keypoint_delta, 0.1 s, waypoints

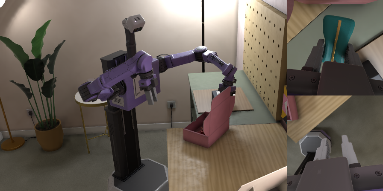R -15 715 1473, 15 98 -10, -50 -1 -87, 28. L 424 952 1842, -13 99 -11, -63 0 77, 45. Base. Camera 1063, -4 42 91, 100 8 0

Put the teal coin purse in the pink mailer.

R499500500501500499501500499 L445504439503500501493501504 B500500500
